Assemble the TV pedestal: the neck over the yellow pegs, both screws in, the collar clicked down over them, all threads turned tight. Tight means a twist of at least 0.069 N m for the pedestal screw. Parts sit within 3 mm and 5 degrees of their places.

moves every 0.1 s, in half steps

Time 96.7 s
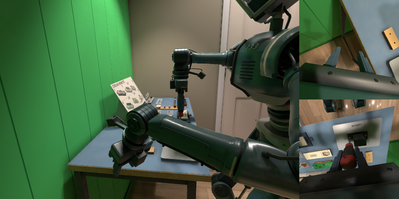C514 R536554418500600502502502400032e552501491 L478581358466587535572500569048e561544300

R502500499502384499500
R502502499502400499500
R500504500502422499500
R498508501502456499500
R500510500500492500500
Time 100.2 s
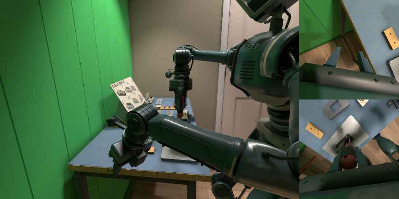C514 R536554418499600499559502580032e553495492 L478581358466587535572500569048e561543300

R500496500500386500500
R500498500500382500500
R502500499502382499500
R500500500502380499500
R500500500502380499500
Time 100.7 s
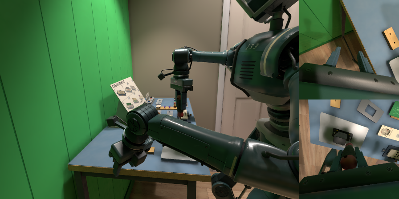C514 R536554418501600498455502589032e553498493 L478581358466587535572500569048e561543300

R501500502502382499500
R501498502500382497500
R500498500500382497500
R500500500500380500500
R500500500500380500500
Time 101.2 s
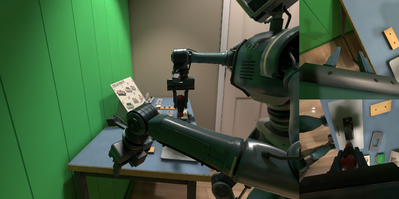C514 R536554418502600500400502499032e553500492 L478581358466587535572500569048e561543300

R500498500502380499500
R500498500502382499500
R500500500500380497500
R500500500500382497500
R500498500502384499500
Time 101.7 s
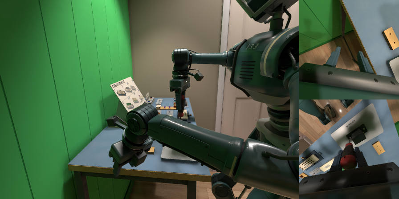C514 R536554418501600502458502409032e552502491 L478581358466587535572500569048e561543300

R500498500502380499500
R500500500502382499500
R499500498502384499500
R499502498502398499500
R500504500499422498500
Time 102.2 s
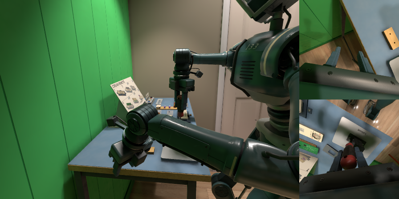C514 R536554418499600503559503419032e552503490 L478581358466587535572500569048e561543300

R501508502499456498500
R500508500500492500500
R500506500500546500500e499496496
R500506500500596500500
R501506502500618500500
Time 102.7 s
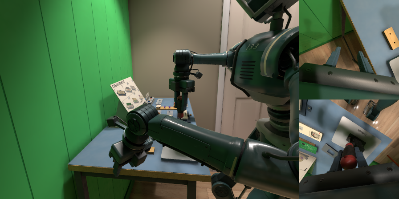C514 R535555418499600502545502411032e552503491 L478581358466587535572500569048e561544300

R501506502498620501500
R501506502498620501500
R501506502500622500500
R503506500500620500500
R503506500498622501500
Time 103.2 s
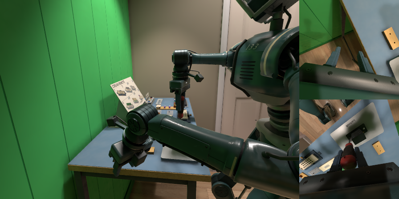C514 R536555418501600502439502421032e552502491 L478581358466587535572500569048e561544300

R503506500497620500500
R503506500497622500500
R502506499499620498500
R502506499497622500500e502496506
R502506499497620500500
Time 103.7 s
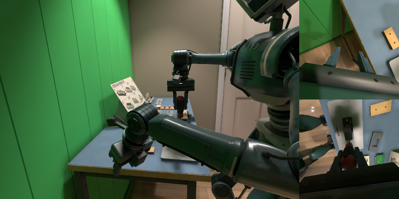C514 R536555418501600500402501521032e553501492 L478581358466587535572500569048e561543300

R502506499497620500500
R502506499497622500500
R502506499498620501500
R500506497498620501500
R500506497497620500500
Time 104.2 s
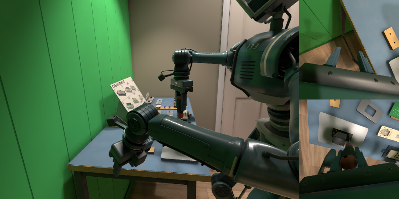C514 R536555418500600499476501597032e553500493 L478581358466587535572500569048e561543300

R499506498497620500500
R500506500497622503500
R500506500497624503500e501492502
R499506498498614501500
R499506498498570501500
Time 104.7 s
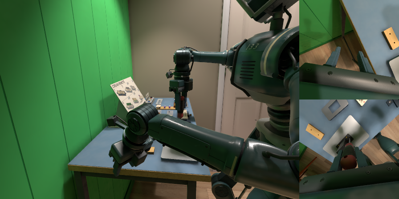C514 R536555418498600499575502566032e553498492 L478581358466587535572500569048e561543300

R500506500498526501500
hold
hold
R499500498499482498500
R499496498499458498500
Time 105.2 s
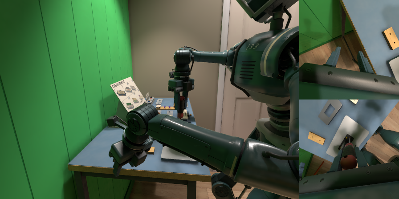C514 R536555418498600499579502562032e553498492 L478581358466587535572500569048e561543300

R502494499500426500500
R502492499500398500500
R500496500499384498500
R500498500500382497500
R501500502502382499500
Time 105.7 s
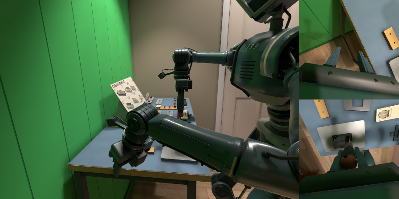C514 R536554418500600498498502600032e553500493 L478581358466587535572500569048e561543300

R500500500502382499500
R500498500500384500500
R500498500499382498500
R501500502502382499500
R500500500502382499500
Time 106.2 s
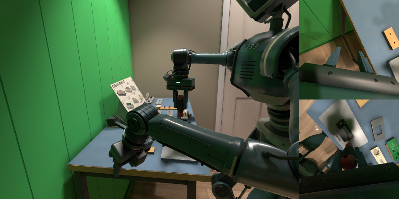C514 R536554418502600499409502542032e553502492 L478581358466587535572500569048e561543300

R500498500502380499500
R500498500502382499500
R500500500500382497500
R500500500500380497500
R498500501500382500500
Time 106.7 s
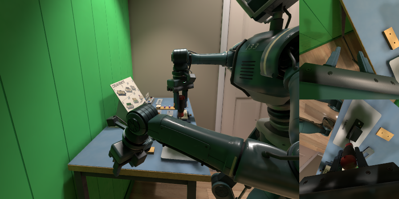C514 R536554418502600501423503436032e552503491 L478581358466587535572500569048e561543300

R500498500500382500500
R500498500502382499500
R500500500502382499500
R500500500502382499500
R500500500502384499500
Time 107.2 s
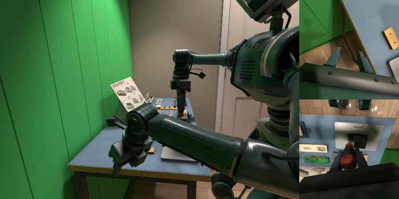C514 R536554418499600502523502403032e552503491 L478581358466587535572500569048e561543300

R500502500502400499500
R500504500502422499500
R500506500502456499500
R500508500500492500500
R500508500500548500500
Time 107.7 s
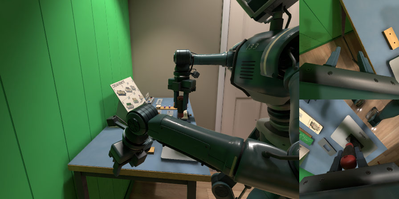C514 R536555418498600502572503431032e552504491 L478581358466587535572500569048e561543300

R500506500500596500500
R501506502500616500500e500496500
R501506502498620501500
R501506502498622501500
R501506502500620500500
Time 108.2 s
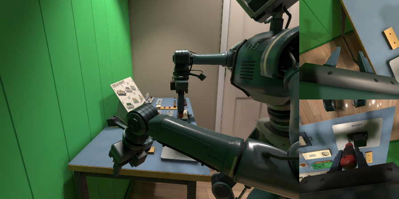C514 R536555418500600502480502402032e552503491 L478581358466587535572500569048e561543300

R501506502499622498500
R503506500498622501500
R503506500498620501500
R503506500499620498500
R502506499499622498500
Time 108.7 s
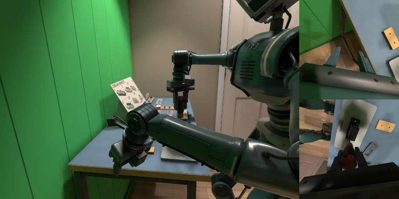C514 R536555418501600500403501475032e552503491 L478581358466587535572500569048e561543300

R503506497497622500500
R503506497497622500500
R502506499497622500500
R502506499497622500500
R502508499497622500500
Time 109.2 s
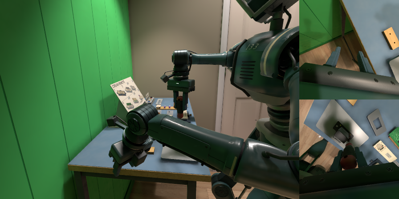C514 R536555418501600499436501577032e553503492 L478581358466587535572500569048e561543300

R502508499497620500500
R500508497497622500500e501492502
R500508497498622501500e500494500
R500508497498622501500e500496500
R500508500497620503500e500502500
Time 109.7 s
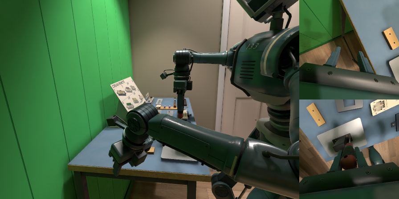C514 R536555418498600499541502591032e553501492 L478581358466587535572500569048e561543300

R500508500497614503500e500504500
R499508498497572500500
hold
hold
R500508500
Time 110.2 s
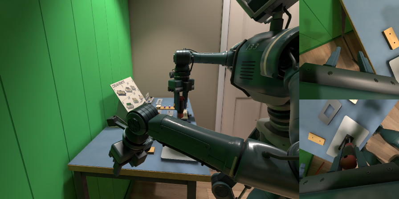C514 R536555418498600500582502557032e553501492 L478581358466587535572500569048e561544300

R500506500498498501500
R500502500500482500500
R499496498499460498500
R500494500499426498500
R502492499499398498500
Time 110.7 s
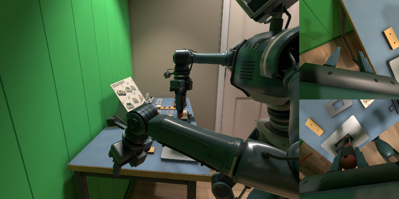C514 R536555418499600498551502586032e553501493 L478581358466587535572500569048e560544300

R502496499500386500500
R500498500500380500500
R500500500502382499500
R500500500502382499500
R500498500502380499500
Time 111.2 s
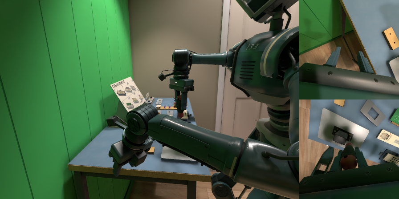C514 R536554418501600498445502584032e553503493 L478581358466587535572500569048e561543300

R501498502502382499500
R501500502500382497500
R500500500500382497500
R500498500500382497500
R500498500500382500500
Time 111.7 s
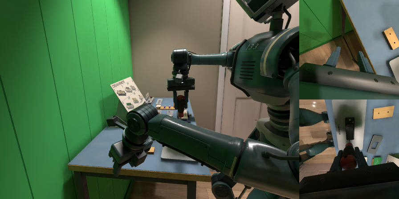C514 R536554418503600500401503488032e552504492 L478581358466587535572500569048e561543300

R500500500500382500500
R500500500502380499500
R500500500502380499500
R498498501500382497500
R498498501500382497500
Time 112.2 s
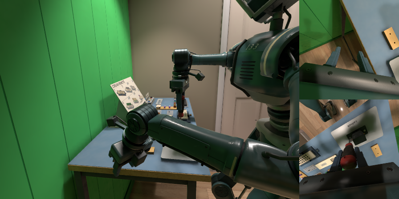C514 R536554418501600502468502405032e552504491 L478581358466587535572500569048e561543300

R500498500502382499500
R502500499502382499500
R499500498502384499500
R499502498502400499500
R500504500500422500500
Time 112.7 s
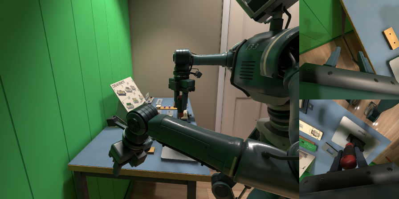C514 R536555418498600502564503423032e552504490 L478581358466587535572500569048e561543300

R500508500499454498500
R501508502500492500500
R501506502500548500500
R500506500500596500500
R500506500500616500500
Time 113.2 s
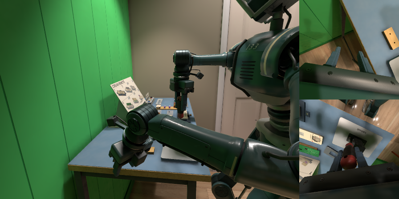C514 R535555418499600502535503406032e552505491 L478581358466587535572500569048e561543300

R501506502500620500500
R501506502498622501500
R503506500498620501500e502500506
R503506500500622500500
R503506500499622498500
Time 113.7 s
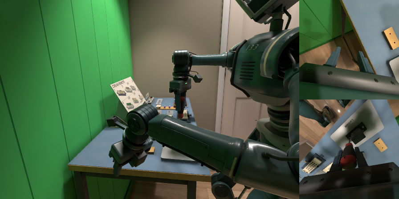C514 R536555418501600502431502427032e552505491 L478581358466587535572500569048e560544300

R503506500497622500500
R503506500497622500500
R503506500497622500500
R503506497499620498500
R503508497499620498500
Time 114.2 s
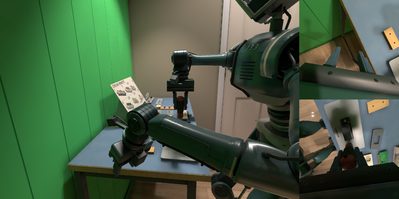C514 R536555418501600500405501531032e552505492 L478581358466587535572500569048e560544300

R503508497497620500500
R502508499497620500500
R502508499497620500500
R502508499497622500500
R502508499498622501500
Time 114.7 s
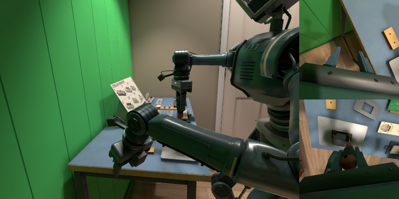C514 R536555418499600498487502599032e553504493 L478581358466587535572500569048e560544300

R500508497498620501500
R499508498498622501500
R499508498496622501500
R500508500497612503500
R500508500498570501500
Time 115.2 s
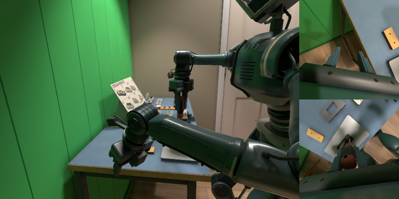C514 R536555418497600499579502561032e553504492 L478581358466587535572500569048e560544300

hold
R499508498499506498500
hold
hold
R500500500498482501500
